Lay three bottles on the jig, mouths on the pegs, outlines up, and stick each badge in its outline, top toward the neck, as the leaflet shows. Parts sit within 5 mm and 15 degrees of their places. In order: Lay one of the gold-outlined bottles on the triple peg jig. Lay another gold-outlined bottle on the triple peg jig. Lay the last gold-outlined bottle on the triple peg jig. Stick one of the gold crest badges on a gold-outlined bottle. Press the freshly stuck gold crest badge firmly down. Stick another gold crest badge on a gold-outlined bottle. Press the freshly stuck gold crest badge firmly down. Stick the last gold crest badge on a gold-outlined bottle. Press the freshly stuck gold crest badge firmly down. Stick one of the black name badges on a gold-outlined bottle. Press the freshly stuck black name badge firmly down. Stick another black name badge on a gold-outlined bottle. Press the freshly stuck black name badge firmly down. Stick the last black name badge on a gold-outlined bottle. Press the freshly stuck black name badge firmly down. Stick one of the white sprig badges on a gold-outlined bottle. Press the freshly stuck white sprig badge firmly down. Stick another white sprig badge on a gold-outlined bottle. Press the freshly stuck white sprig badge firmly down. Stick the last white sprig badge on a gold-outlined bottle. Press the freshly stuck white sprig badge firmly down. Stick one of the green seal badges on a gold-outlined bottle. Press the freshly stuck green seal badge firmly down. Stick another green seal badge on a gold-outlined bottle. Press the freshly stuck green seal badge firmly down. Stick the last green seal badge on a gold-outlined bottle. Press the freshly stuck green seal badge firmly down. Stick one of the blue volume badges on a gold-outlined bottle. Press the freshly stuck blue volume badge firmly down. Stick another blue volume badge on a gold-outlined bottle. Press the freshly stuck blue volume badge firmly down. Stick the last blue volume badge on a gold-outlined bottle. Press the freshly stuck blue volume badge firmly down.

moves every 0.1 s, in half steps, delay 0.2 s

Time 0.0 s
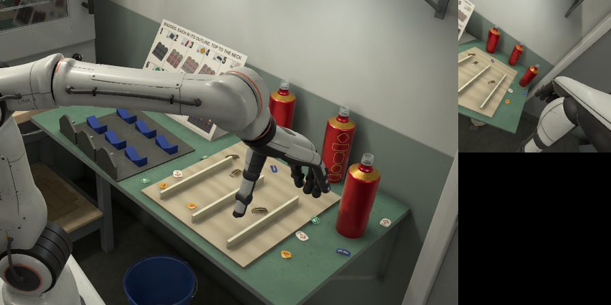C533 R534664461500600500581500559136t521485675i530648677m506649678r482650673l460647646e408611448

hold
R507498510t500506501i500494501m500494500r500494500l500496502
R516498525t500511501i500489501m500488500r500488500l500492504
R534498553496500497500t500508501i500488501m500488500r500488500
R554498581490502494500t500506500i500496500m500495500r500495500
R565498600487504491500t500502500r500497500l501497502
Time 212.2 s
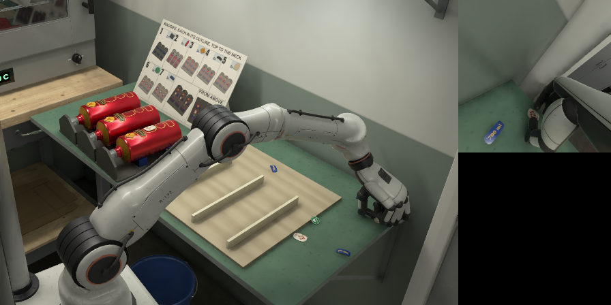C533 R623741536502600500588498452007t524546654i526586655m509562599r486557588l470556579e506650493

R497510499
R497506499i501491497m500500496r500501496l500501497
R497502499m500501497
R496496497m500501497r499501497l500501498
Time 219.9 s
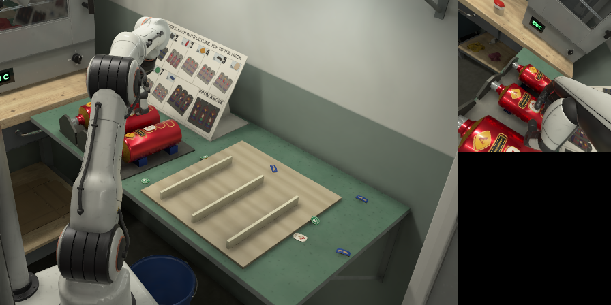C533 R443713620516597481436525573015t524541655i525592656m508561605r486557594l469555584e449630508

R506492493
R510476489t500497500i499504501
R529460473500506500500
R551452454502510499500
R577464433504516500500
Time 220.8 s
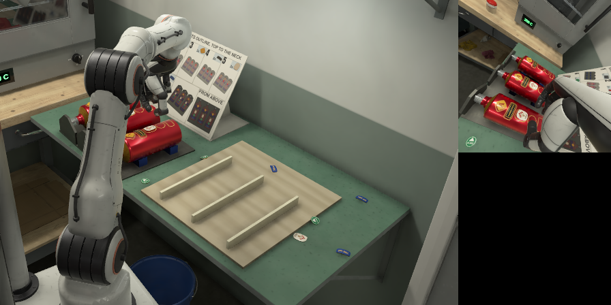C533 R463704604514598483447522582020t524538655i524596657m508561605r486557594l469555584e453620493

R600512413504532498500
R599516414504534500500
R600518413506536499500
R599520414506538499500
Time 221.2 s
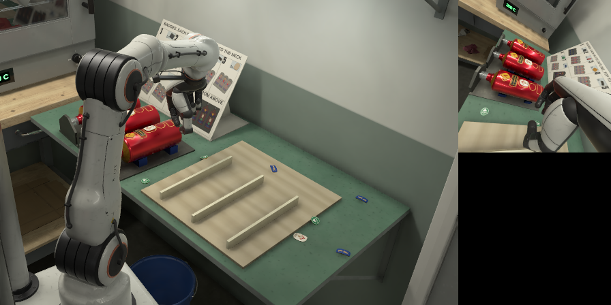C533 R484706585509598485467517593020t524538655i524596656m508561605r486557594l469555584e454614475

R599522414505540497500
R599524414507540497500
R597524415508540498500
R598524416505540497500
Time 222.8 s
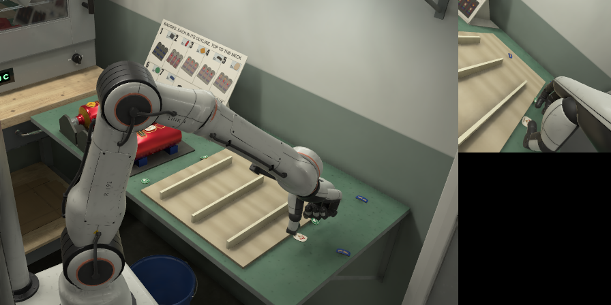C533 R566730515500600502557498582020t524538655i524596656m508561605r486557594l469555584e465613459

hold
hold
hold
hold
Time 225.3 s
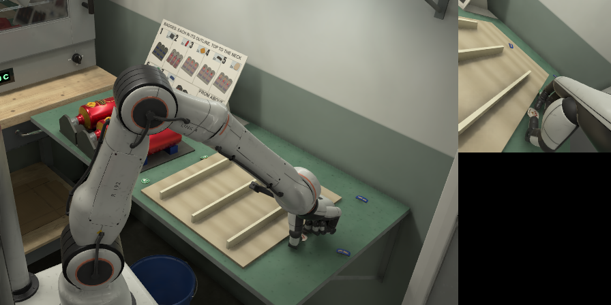C533 R566741515502600501558498582006t524547653i525588654m509561597r486557586l470557578e472615461

Rt501511496i502489496m500500496r499501496l500501497
hold
Rm500501497r499501497l500501498
Rm500502498r500502498
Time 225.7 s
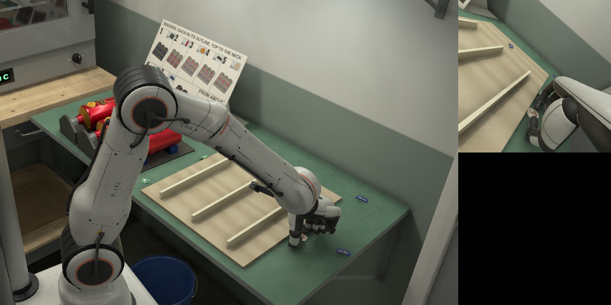C533 R566741515502600502558498582006t525547653i525587655m509561592r486558582l470558574e471615461

hold
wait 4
R498508496503500507500
R500508496508500512500
R498508496507498510500
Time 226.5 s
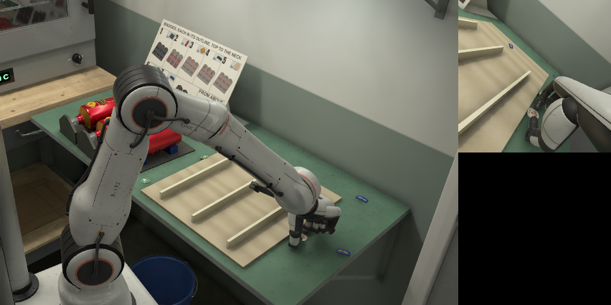C533 R566741515502600502558498582007t524547653i525587655m509563589r486560580l469559573e471615461

hold
hold
R497508499498500501500t501513495i502487494m500501500r499501499
Rt502515494i503485493
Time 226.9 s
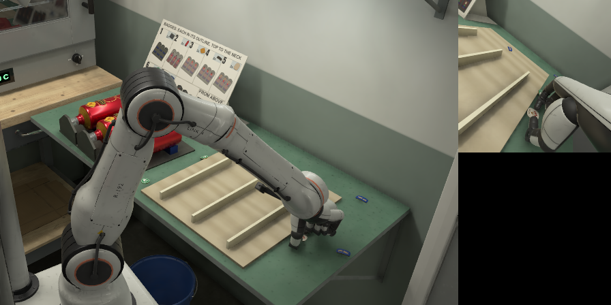C533 R566741515496600506557498582007t524547653i525588655m509563589r486560580l469559573e474616460

R496508497499500498500
R497508499495500494500t502516494i503484493
R496508500490500489500
hold
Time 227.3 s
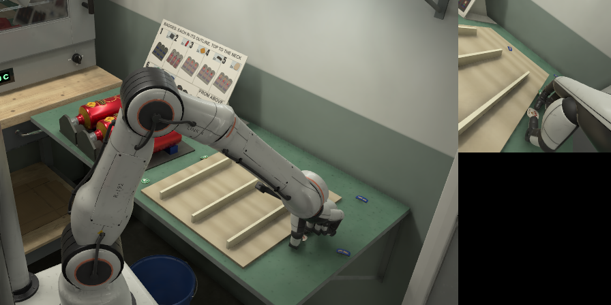C533 R566741515496600505558498582007t525548653i526588655m509564589r485560579l469559573e474615460

hold
hold
R496506497t501514494i502486494
R496502497t501513495i502487495
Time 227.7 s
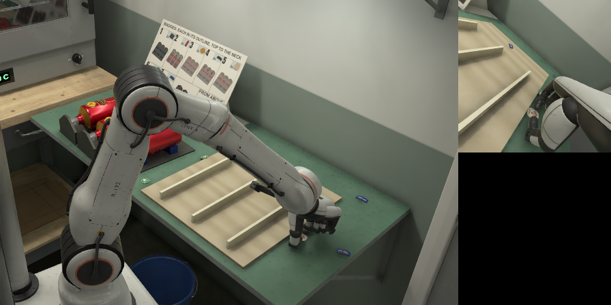C533 R566741515501600502558498582007t525547653i525587655m509564589r485560579l469559573e472615461

R497496499t501512495i502488495
R497488499t501511495i502489495
R499480498t501510496
R499468498t501506497i501494497m500500499r500501499l500500499
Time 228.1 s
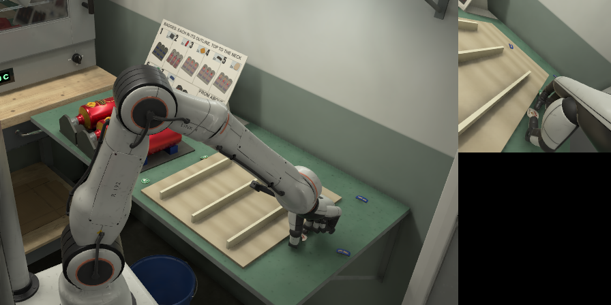C533 R566740515501600501558499582007t524548654i525587656m509564589r485560579l469559573e471615460

R499442498t500502499i500497499
R500418500r500501500
R497428499t500503499
R497456499t501504498i501496498m500500501
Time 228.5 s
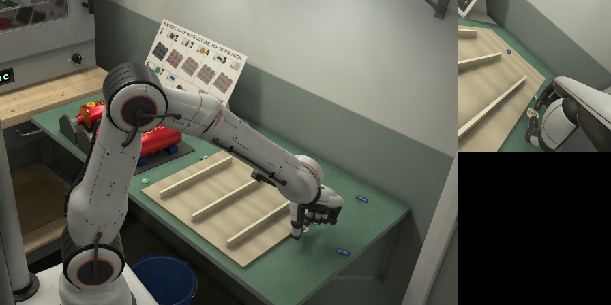C533 R566730515501600501558498582007t524547654i525587656m509564588r486561579l468559572e467613459

R500478500t501505498i501495498
Rt500504499i501496498
Rt500502499i500498499l501500501
Rm500499501r500500501
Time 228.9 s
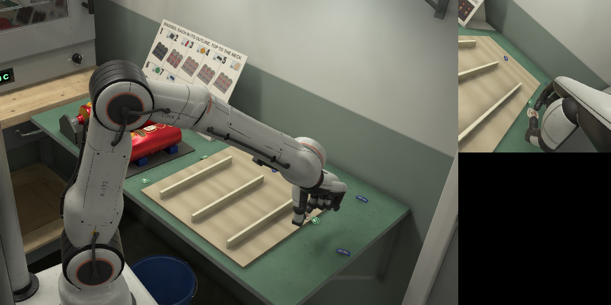C533 R566722515501600501558498582007t524547654i525587656m509564589r486561579l468559572e462612458

Rt500503499i500497499 B500501500
Rm500499502r500499501l501499501 B498505500
B494513500
B490522500
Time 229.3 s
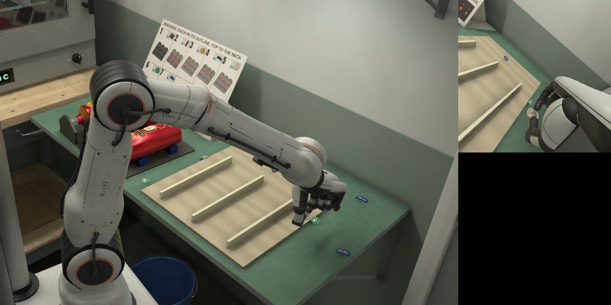C533 R566722515501600501558499582007t524547654i525587656m509563590r486561580l469559573e462612458

B487531500
B483539500
R496498502499500498500 B480545500
B477551500
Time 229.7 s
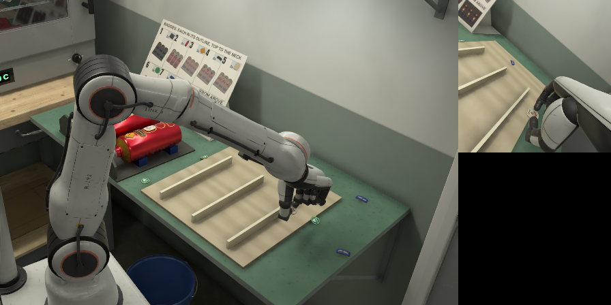C533 R556722521500600501557499582007t524547654i525587656m509563591r486560581l469558573e453612463

B476555500
Rm500500501r500500501l501500501 B475559500
B474560500
Rl501500501 B473561500
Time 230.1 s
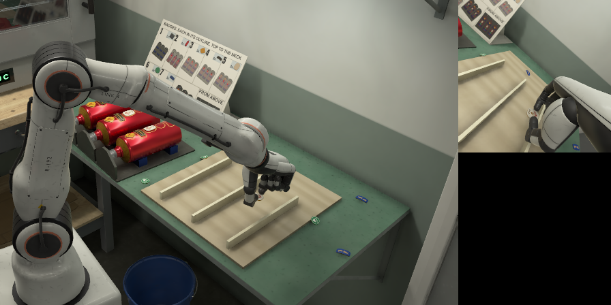C533 R533722534501600501557499582007t524547654i525587656m509563591r486560581l469558573e432612474

B473560501
B474559501
B476556500
B479550500
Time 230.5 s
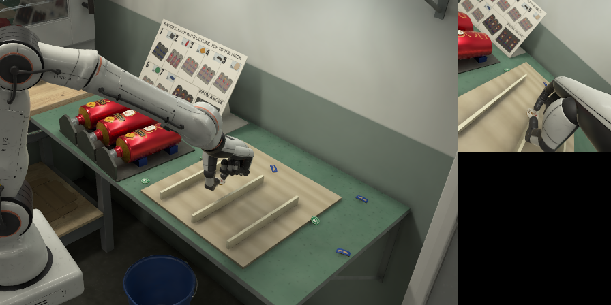C533 R508722548501600501557499582007t524547654i525587656m509563592r486560582l469558574e407612489

B481544500
B484537500
B487529500
B491520500
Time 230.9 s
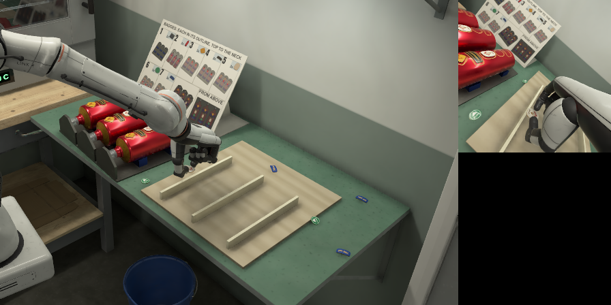C533 R488722560501600501557499582007t524547654i525587656m509563592r486560582l469558574e386612501

B495511500
hold
hold
R501500497
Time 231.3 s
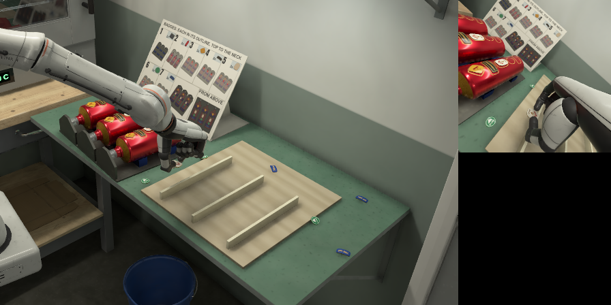C533 R480722564501600501557498582007t524547654i525587656m509563592r486560582l469558574e376612506

hold
hold
R498478501
R495456503500502500500
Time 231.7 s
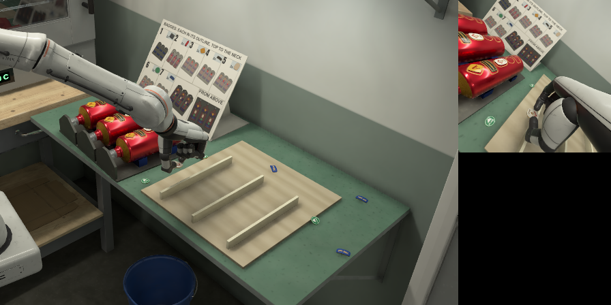C533 R481722564501600501557499582007t524547654i525587656m509563592r486560582l469558574e377612506

R489432510500514500500i501496498
R483418519500524500500
R474420530500530500500t500504499m500500499
R466432540500532500500t500505498i501495498m500501498r500500499l500501499
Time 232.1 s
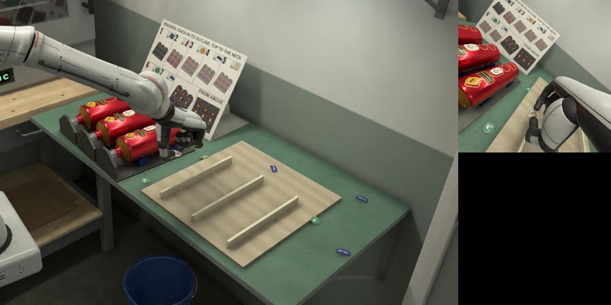C533 R479711566501600501563498577007t524547654i525587656m509563592r486560582l469558574e372611505

R462452547497530499500t501506498i501494498r500501498
R460464547497528499500t501507497i501493497m500501498
R462476547500528500500l500500499
R464484546500530500500r499500499
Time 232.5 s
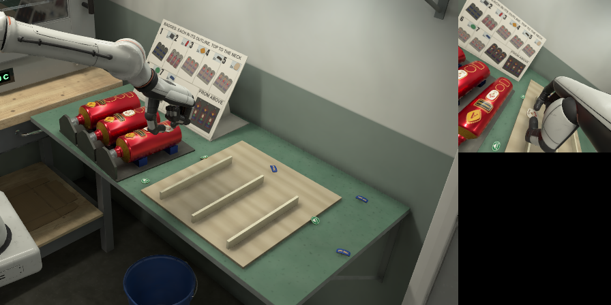C533 R472698575502600500580498561007t524547654i525587656m509564590r486561581l469559573e360610502

R462490547500532500500i501494497
R462492547500534500500
R459496550500538500500
R454500557500544500500
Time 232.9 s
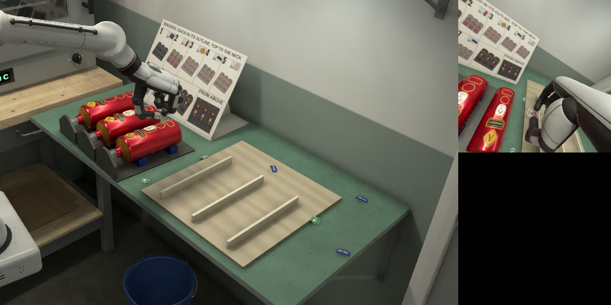C533 R464695585502600500592498540007t524547654i525587656m509564589r485561580l468559573e358610500

R448504564500550500500
R444510573500558500500
R441516576498562501500
R438522580498562501500
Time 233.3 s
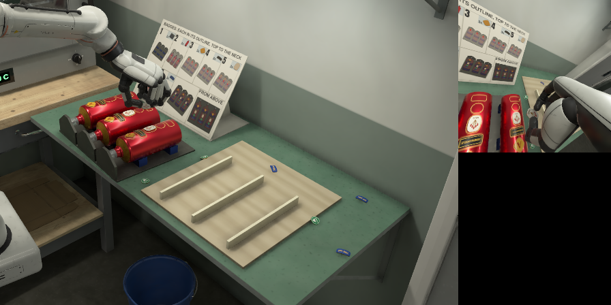C533 R453695598503600500600497505007t524547654i525587656m509564589r485561580l468559573e362610505

R435528582499562503500
R432532585499560503500
R432536585497556504500
R431538583497550504500
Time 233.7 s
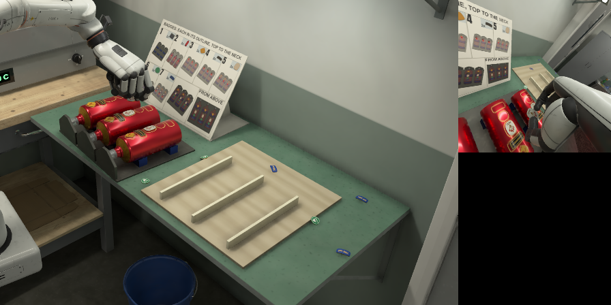C533 R439699617505600499590496457007t524547654i525587656m509564589r485561580l468559573e369614527

R433540583500544504500
R438538576502536504500
R447534565500530504500
R459526548500518504500
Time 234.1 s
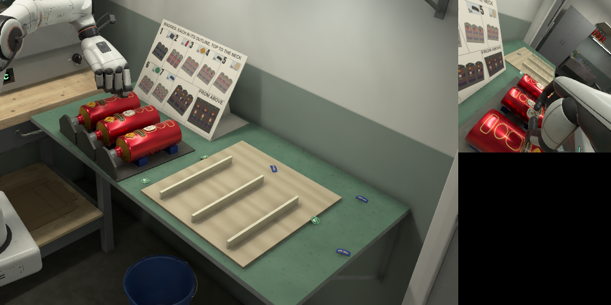C533 R425707635504600497569495428007t524547654i525587656m509564589r485561580l468559573e372629555

R475518527
R489508510
R498502501
Rt500504498i501496498
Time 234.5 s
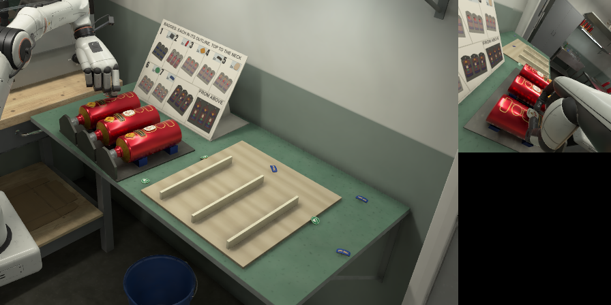C533 R417712645503600496560495420007t524547654i525587656m509564589r485561580l468559573e371642568

Rt500502499i501498499m500499501r500500501l501500501
R499498498m500499503r500499502l501499502
Rr500499503
Rt500503499i500497499m500499503l501499502
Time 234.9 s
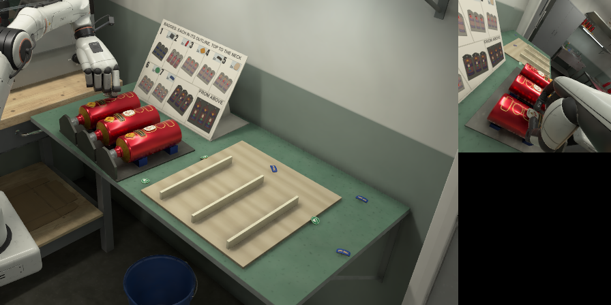C533 R417712645503600497560496420007t524547654i526587656m509564590r485561580l469559573e372642569

hold
hold
hold
R500498496
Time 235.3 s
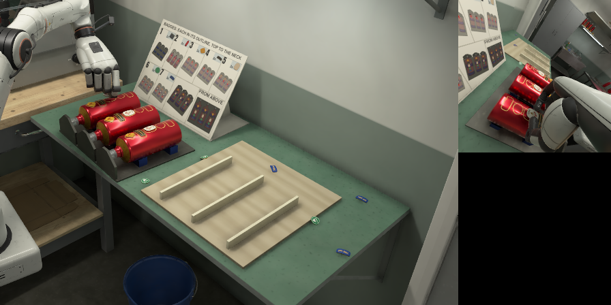C533 R417712645502600497560496420006t524547654i525587656m509562593r485560583l469558575e372642569

hold
hold
Rm500500501r500499501l501500501
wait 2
R501504497502502499500
R503512496502504499500t500502499i500498499
R502514495t500501500i500499500
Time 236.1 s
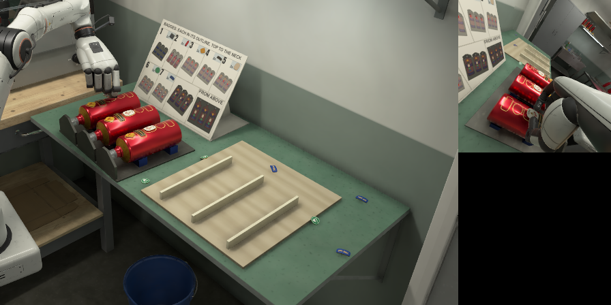C533 R417712645502600497560496420006t524547655i525587656m509562594r486559584l469557576e372642569

R502512495500502500500t500499500i500501500
R500506496t500498500i500502500
Rt500497500i500503500
Rt500494500i499505500m500499505r500500503l500499502
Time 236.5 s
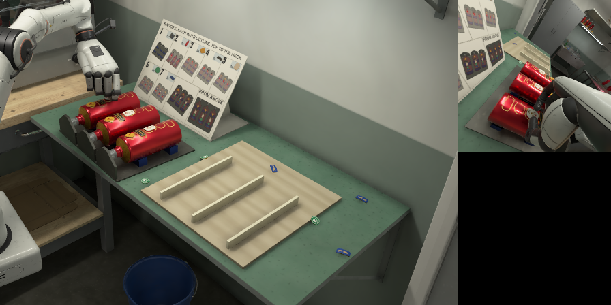C533 R417715645503600497559496419006t524547655i525587656m509562594r486559584l469557576e372643569

R499494498m500499508r500497505l501498506
R495480504510500506500i499503500m500500508r500497505
R488470512519500513500m500500505r500498505l501499505
R482476522526500517500m500500503
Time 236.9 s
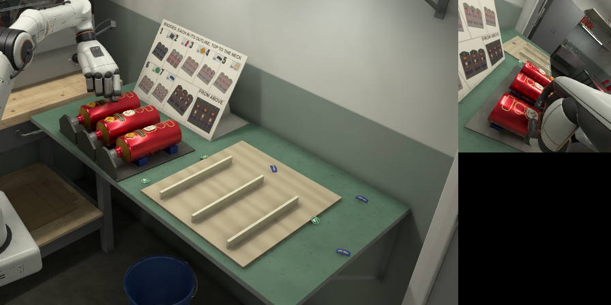C533 R417715645503600497558496419014t524542655i524592656m509561599r486558587l469556579e372643569

R476492529526500519500m500500502r500500503l500500502
R484502518521500517500r500501502
R495504504517500512500r500501502
R501508497
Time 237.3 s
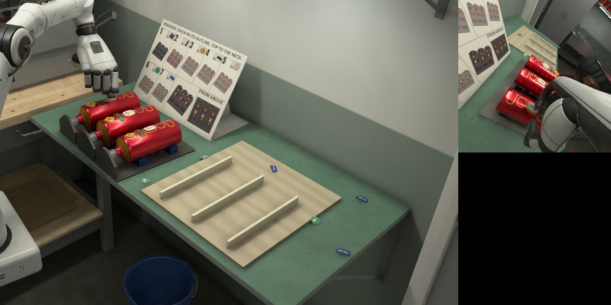C533 R413712651491599513558516420016t524540655i524593656m509561604r486556592l469555584e373638565

R500508496
R500506496
hold
R501494497501500502500
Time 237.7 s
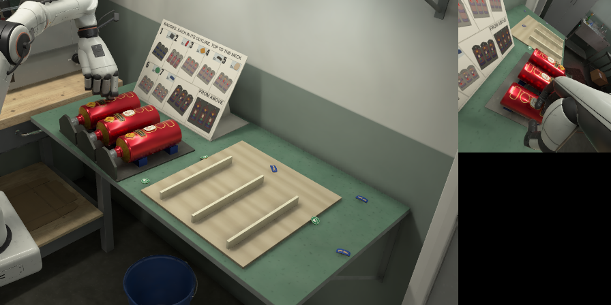C533 R412714652486597520557525421016t524540655i524592656m509561605r486557594l469555584e374635562

R502486495i499502501
R506488490i500501501
R507496488
R505508491
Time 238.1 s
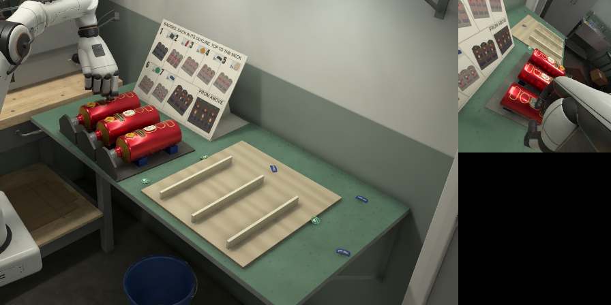C533 R412713652486597520556525421016t524540655i524593656m509562605r486557594l469555584e374635561

R500510496
R498508496
hold
hold
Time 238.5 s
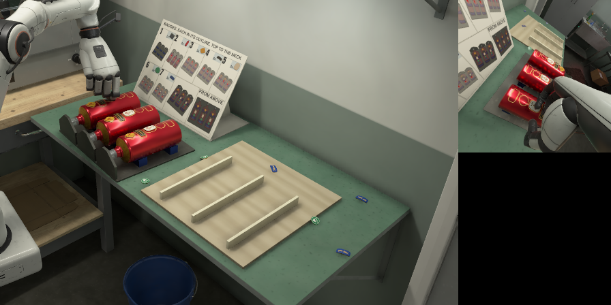C533 R414713650486597521556525421016t524540655i525593656m509562605r486557594l469555584e374634560

hold
R500496496i499502501
R506486489501496502500t500497500i499504501
R521474464501486511500i499505501
R536464441500472520500t500498500i500502500
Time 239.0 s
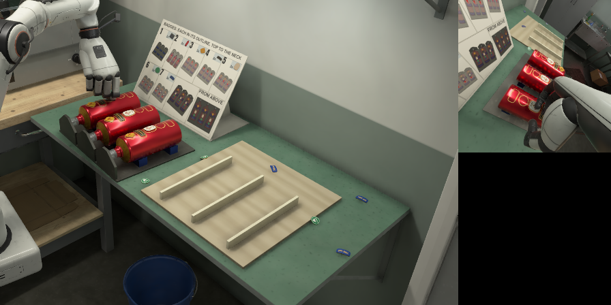C533 R414713650486597520557525421016t524540655i525592656m509562605r486557594l469555584e374634560

R550468423504460527500
R552480418506450532500
R551488421508446532500i500499500
R549492426512444530500
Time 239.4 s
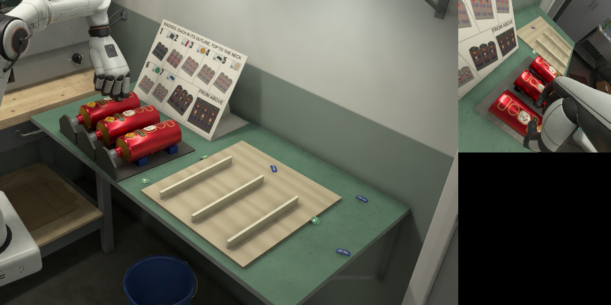C533 R420707639469594517567534434020t524538655i524596657m509562605r486557594l469555584e377626549

R544494429519444526500
R541496432524446522500
R537494434527446516500
R538496436532446511500
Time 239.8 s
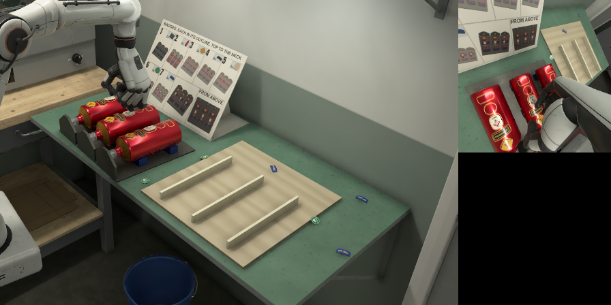C533 R429705622443582506577556471020t524538655i524596657m509562605r486557594l469555584e382621537

R536496432537446504500
R535498433540450496500
R533498429541452488500
R532500427539456479500
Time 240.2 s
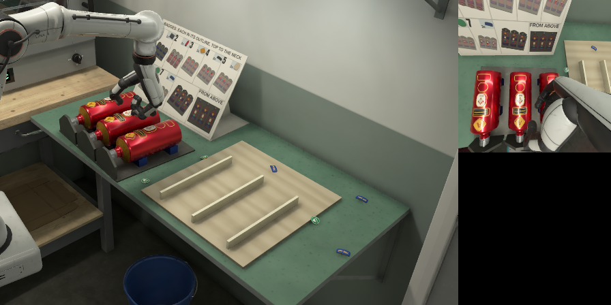C533 R437705608434575498573565519020t524538655i524596657m509562605r486557594l469555584e384617526

R532504423536460470500
R532510418535464461500
R532522414527472454500
R532536414518478449500
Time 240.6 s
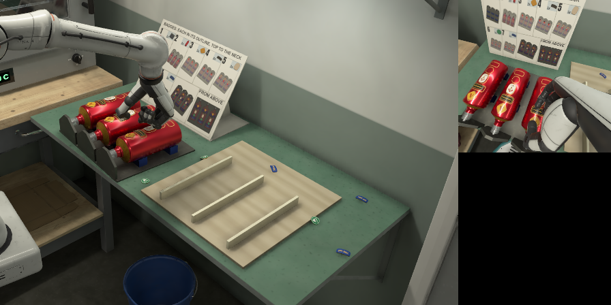C533 R446706592445584500566544561020t524538655i524596657m509562605r486557594l469555584e378613513

R528554423507484450500
R522570434500488453500
R513578456495492461500
R506576475492496468500
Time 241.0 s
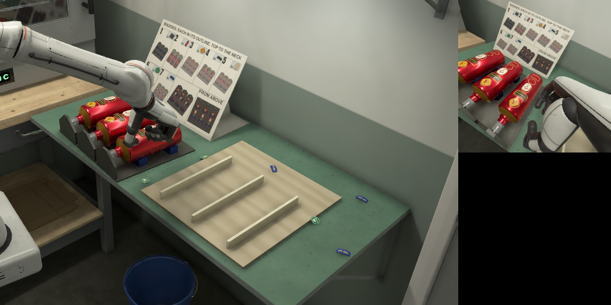C533 R455714575478597506563510577020t524538655i524596657m509562605r486557594l469555584e365610504

R500558487493498481500
R499538494
R497516499
R498504501
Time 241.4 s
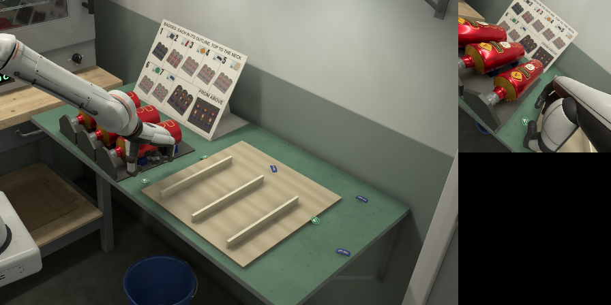C533 R458730568500600502560499580020t524538655i524596657m509562605r486557594l469555584e363610503

hold
hold
hold
hold
hold
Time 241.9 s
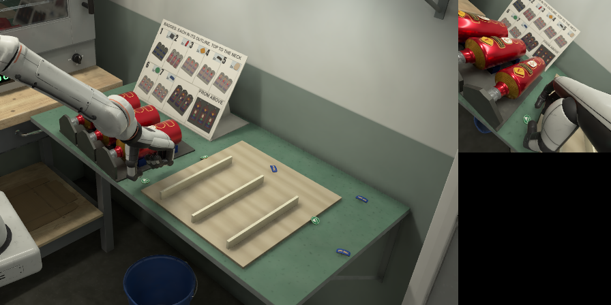C533 R458732568500600501560499580020t524538655i524596657m509562605r486557594l469555584e364610503

R499500503
hold
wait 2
R498508496
R499518494499498498500
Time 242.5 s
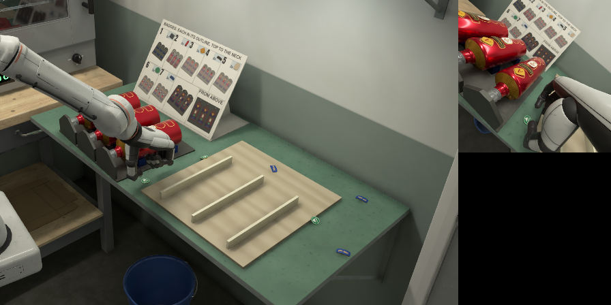C533 R458732568500600501560499580020t524538655i524596657m509562605r486557594l469555584e364610503

R499532494
R498542496
R498536496
R499522498
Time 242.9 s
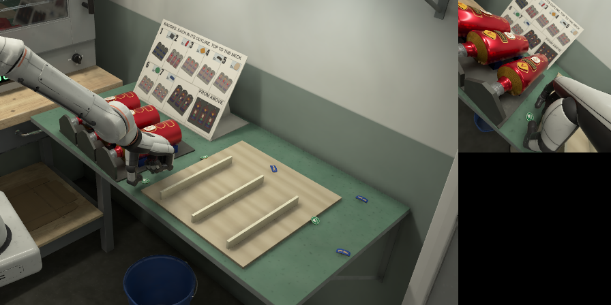C533 R458737567501600501559499581020t524538655i524596657m509562605r486557594l469555584e366610504

R499512498
Rt500505501i500495501
Rt501510501i501491501
Rt500504499i500497499m500500499r500500499l501500499
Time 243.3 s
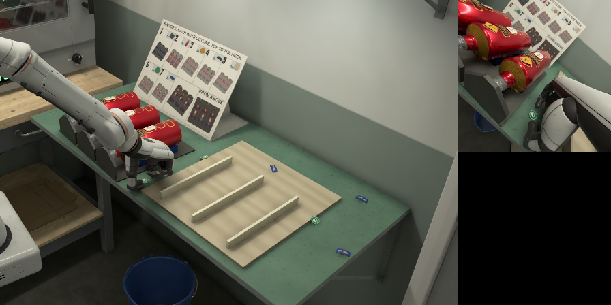C533 R458741568501600502559498581019t524537654i524595655m509562605r486557594l469555584e369611506

Rt501508497i501494497m500500496r500500496l501501496
Rt501510496i501491496m500500495
Rm500500495r500500496l501501496
R497506499t501509498m500500495r500500496l501501496
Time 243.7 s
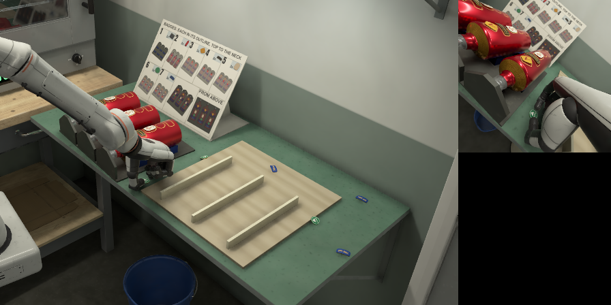C533 R458741567501600501559498581007t524546652i525587653m509562602r486557591l470556582e370611506

Rt501510497i501490497m500500496r500501496
Rm500500496r500501496l500501497
Rt501510497i502489497m500500496r500501496l500501497
hold
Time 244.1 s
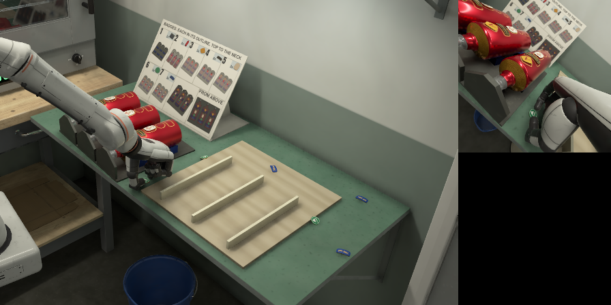C533 R458741567501600501559498581006t524547652i525587654m509562596r486557586l470557577e369611506

Rt501511496m500500496r500501496l500501497
hold
Rt501511496m500501497r499501497l500501498
hold
